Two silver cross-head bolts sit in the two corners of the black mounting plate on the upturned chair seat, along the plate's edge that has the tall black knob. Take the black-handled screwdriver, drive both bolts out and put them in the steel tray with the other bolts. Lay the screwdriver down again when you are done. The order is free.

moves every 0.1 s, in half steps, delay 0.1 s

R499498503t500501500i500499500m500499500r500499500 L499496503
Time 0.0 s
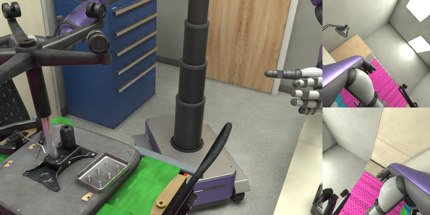C531 R343639585503484401400495497168t526482716i537682718m507683719r478684713l451681680e427605751 L602630519401490487485524596168t526518716i537318718m507317719r478316713l451319680e695612671

R502500499502498499500t500509501i500491501m500491500r500491500l500494504
R507500496506496499500t500512501i500486501m500488500r500488500l500491505
R513500491512492496500t500515501i500487500m500488500r500488500l500493504
R518500486518490495500t500513500i500489500m500488500r500488500
R522500482524486494500t500513500i500488500m500488500r500488500l501492504
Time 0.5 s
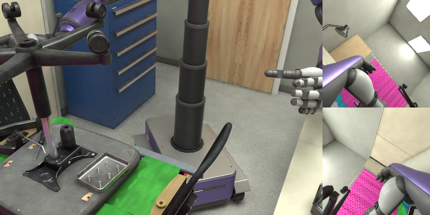C531 R346639583508492401400498492141t526499718i537665719m507668719r478669713l451671685e425601754 L602630519401490487485524596168t526518716i537318718m507317719r478316713l451319680e695612671

R528500476529482494500t500513500i500487500m500488500r500488500l501490504
R531502473531480495500t500513500i500488500m500488500r500488500l500490504
R531504473534482496500t500512500i500488500m500488500r500488500
R533504472535482498500t500510500i500488500m500488500r500488500l500489502
R534506469533482499500t500510500i500488500m500488500r500488500l500484502
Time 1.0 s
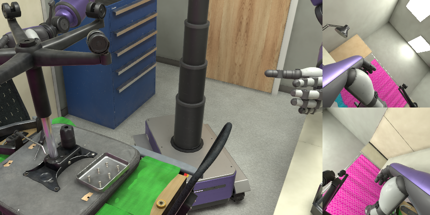C531 R356642575525520405403509477102t526518718i537645719m507648719r478648713l452657690e419593758 L602630519401490487485524596168t526518716i537318718m507317719r478316713l451319680e695612671

R531508468531482500500t500509500i500488500m500488500r500488500l500486501
R529510469531482500500t500509500i500488500m500488500r500488500l500489500
R529512469532484501500t500509500i500489500m500488500r500488500l500490500
R531514468532484501500t500509500i500495500m500490500r500495500l500489500e469548440
R532518466531484504500t500508500i500497500m500495500r500495500l500496500e445538434
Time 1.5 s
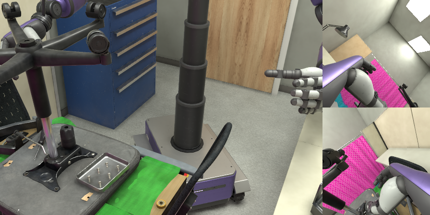C531 R366648566540547421408521466070t526532718i537627719m507629719r478631713l452635691e414598751 L602630519401490487485524596168t526518716i537318718m507317719r478316713l451319680e695612671

R531522464532484506500t500502500m500497500r500496500l500496500e435536426
R530526462532484506500t500503500l500497500
R530530462533484508500t500501500i500498500 L499498503
R533534463533486512500t500508499i500495499m500497499
R531540464532488515500t500502500i500499500m500499500
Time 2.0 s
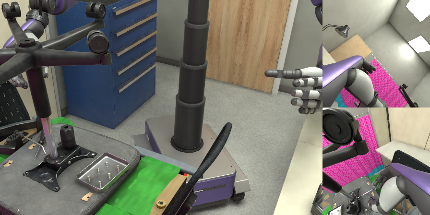C531 R375657558544571446411527463061t526538717i537625719m507626719r478627713l452631691e397603735 L602630519401490487485524596168t526518716i537318718m507317719r478316713l451319680e695612671

R529546465533490517500t500499500i500501500m500501500
R527550466532492517500t500497501
R525556469531496520500m500501500e449532375
R522562473530500523500e462534373
R518564477526506525500e479540376
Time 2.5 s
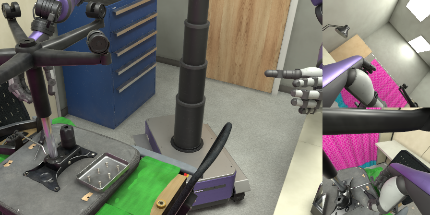C531 R381673551531591471408521468062t526538718i537626719m507626719r478627713l452630691e385610710 L602630519401490487485524596168t526518716i537318718m507317719r478316713l451319680e695612671

R515566481524510524500
R512568485521514523500
R507570487520518521500
R502570490518522518500e532548387
R499568494516526514500e539546392
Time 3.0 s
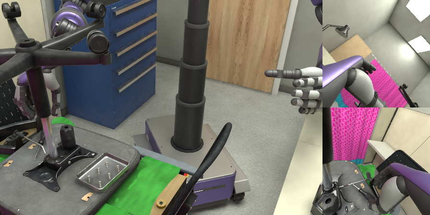C531 R381692548506599487401504488062t526538718i537626719m507626719r478627713l452630691e390622686 L602630519401490487485524596168t526518716i537318718m507317719r478316713l451319680e695612672

R500550496510520511500e535534415
R502524499505508504500
hold
hold
hold
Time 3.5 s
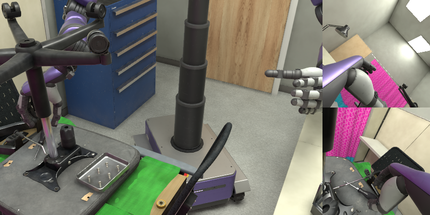C531 R380698548499600491400499497062t526538718i537626719m507626719r478627713l452630691e394625678 L602630519401490487485524596168t526518716i537318718m507317719r478316713l451319680e695612671

hold
hold
R500498504
hold
hold
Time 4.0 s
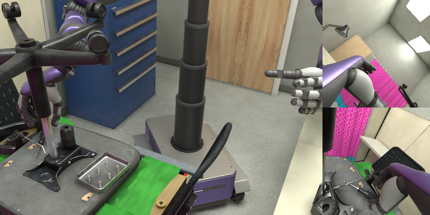C531 R381698548500600491400500497062t526538718i537626719m507626719r478627713l452630691e394625679 L602630519401490487485524596168t526518716i537318718m507317719r478316713l451319680e695612671

R501504502t500502499r500499500
R500524504t500507499i500496500m500495500r500495500l500496500
R498546505t500506500
R497550504i500496500m500495500r500495500l500496500
R499538503t500503500i500496500m500495500r500496500l500495500
